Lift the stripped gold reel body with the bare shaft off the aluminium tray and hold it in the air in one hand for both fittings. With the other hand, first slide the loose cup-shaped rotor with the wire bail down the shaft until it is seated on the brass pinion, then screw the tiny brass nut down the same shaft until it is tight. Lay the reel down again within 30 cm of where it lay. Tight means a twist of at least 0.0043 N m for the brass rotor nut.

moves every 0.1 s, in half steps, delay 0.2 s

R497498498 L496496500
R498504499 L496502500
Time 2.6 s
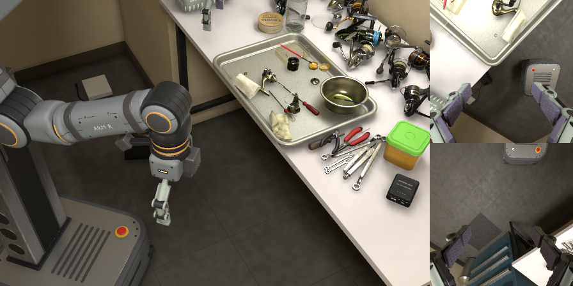C547 R482695396500600500531500595106e409665419 L498712571500600500469500405106e425633599

R498516499e503516499 L497514498e499522497
R497532501e503534499 L498532499e499540497
R496550500e500550500 L498548499e499558497
R498562499e499554502 L498560499e497572491
R498562499e497554501 L498560499e497572491
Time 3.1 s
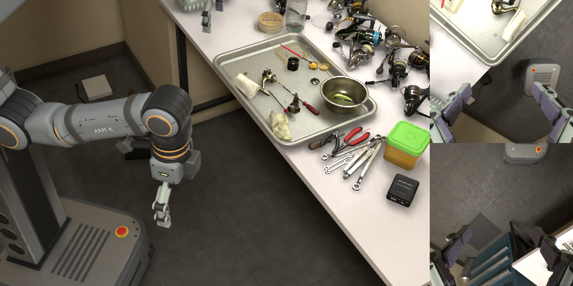C547 R482697396500600500531500595106e409667419 L498715571500600500469500405106e425636599

R497558498e500552500 L496556500e497566493
R497548498e501550498 L496548500e499556497
R497546498e503548499 L496546500e500552500
R498548499e503550499 L497546501e501554498
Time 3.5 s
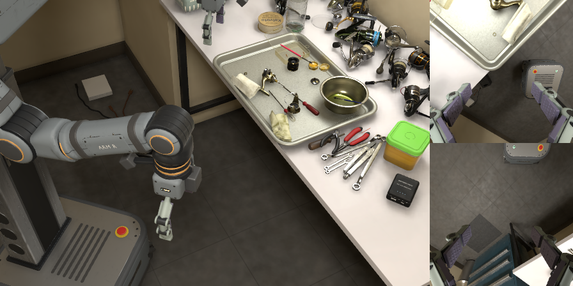C547 R482709396500600500531500595106e408679420 L498727571500600500469500405106e424650598

R498546499e503550499 L498544499e502552501
R497538501e506548499 L498536499e504538505
Re506532499
L496506500
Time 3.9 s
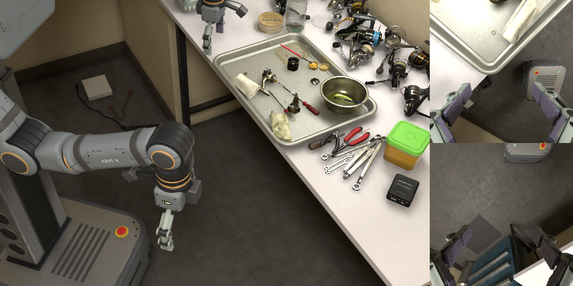C547 R482717396500600500531500595106e408686420 L498734572500600500469500405106e424656598

hold
hold
hold
hold
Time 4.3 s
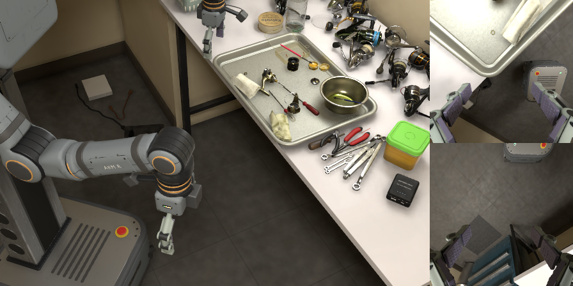C547 R482719396500600500531500595106e409690420 L498737571500600500469500405106e425658599

R498500499 L531496485501506498500
L567494467504512498500
L592494450504516498500
L598494444506516499500
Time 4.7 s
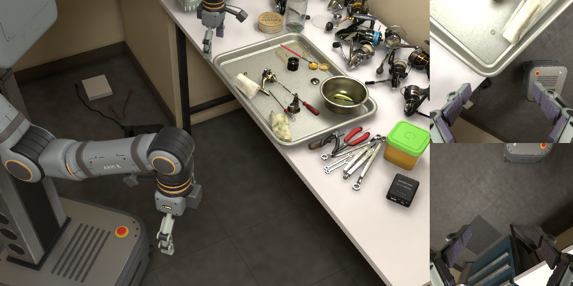C547 R481719396500600500531500595106e409690420 L501737571500600500467500406106e426666594

L598492444507516497500
L597492446505516496500
L596494447505518496500
L595498449505520496500
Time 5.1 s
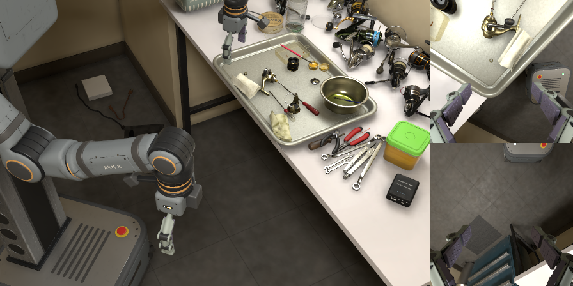C547 R482720396500600500531500595106e409690420 L518736562501600502458502409106e439681573

L591506451508522495500
L580510457508524495500
L553508470506518494500
L524502485
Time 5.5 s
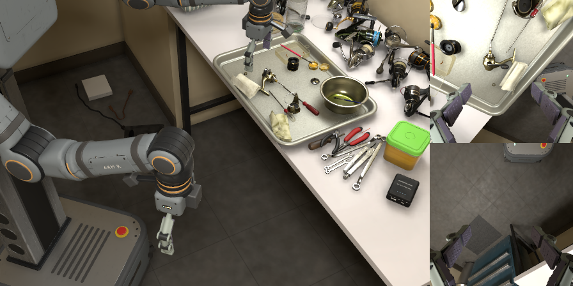C547 R482719396500600500531500595106e409690420 L533736555502600504449504414106e450681559

hold
hold
hold
L498498499
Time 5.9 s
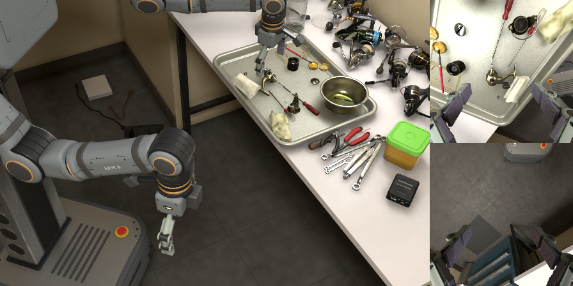C547 R482719396500600500531500595106e408690420 L540738551505600506443508418106e455679552

hold
L497496498
L495494497
hold
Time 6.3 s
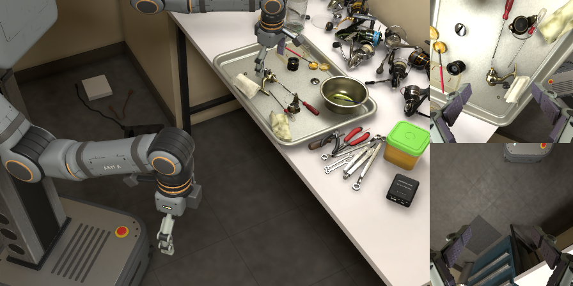C547 R482720396500600500531500595106e409690420 L540738551505600506443508418106e455679552

hold
hold
L508534503501502498500
L516568505500504496500
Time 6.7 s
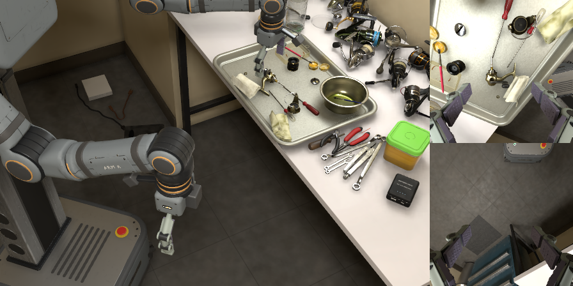C547 R482719396500600500531500595106e409690420 L540737551505600506443508418106e455679552

L519586507502504494500
L517578506
L511560505
L503544502
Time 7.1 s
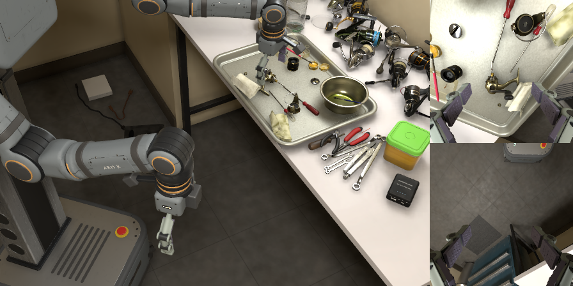C547 R482719396500600500531500595106e409690420 L542747551506600506442509419106e458677549

L483524508
L462510514500502500500
L445504519500500504500
L446500517500500504496
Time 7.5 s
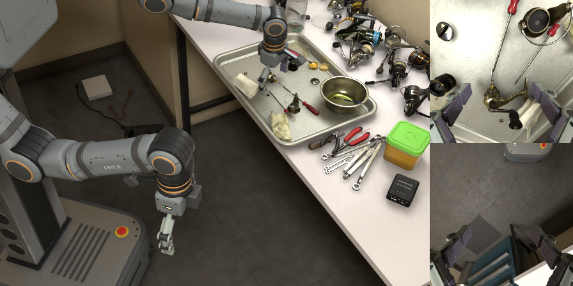C547 R482720396500600500531500595106e408690420 L544756552508600507442510419106e461674546

L473500504500500504500
L507498490499500502492
R499500497 L530498479
L535496475
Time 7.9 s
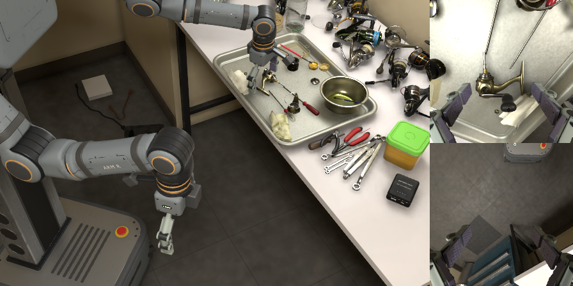C547 R481719396500600500531500595106e409690420 L536757555506600506441509420105e453681552

L522496481
hold
hold
L497496501500500500475
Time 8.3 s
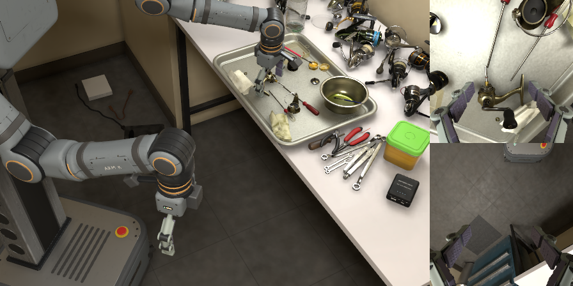C547 R482720396500600500531500595106e409690420 L541757552505600506441508419098e460675546

hold
hold
hold
L497496498
